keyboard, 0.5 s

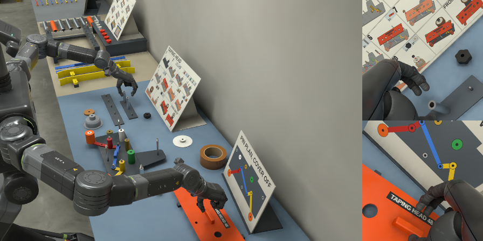R 108 989 915, 0 100 0, 93 0 38, 38, tips 15 20 124, 24 73 125, 6 73 125, -10 40 66, -21 39 60. L -272 963 1665, 0 100 0, -98 0 -21, 37, tips 16 -21 124, 24 -72 125, 6 -73 125, -10 -40 66, -21 -39 60. Base. Camera 1063, 0 56 83, 100 -1 0

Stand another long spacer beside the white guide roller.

L> f29 x28 thumb -1 -8 0 index 1 10 0 middle 0 11 0
